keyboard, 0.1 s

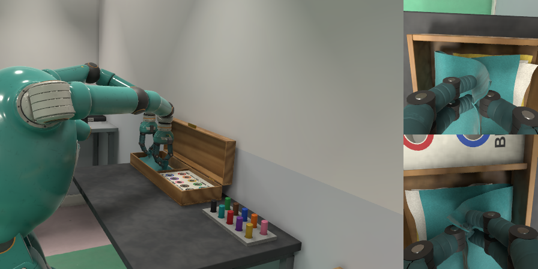R -144 442 1540, -1 100 1, -88 -1 -48, 0, tips 0 -3 146, 12 3 146, -12 4 147. L -229 434 1697, -1 100 -1, 88 1 48, 0, tips 0 7 146, 12 -2 147, -12 -1 146. Base. Camera 508, 1 19 98, 100 -6 0

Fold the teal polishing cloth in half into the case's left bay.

R> d1 f1 L> d1
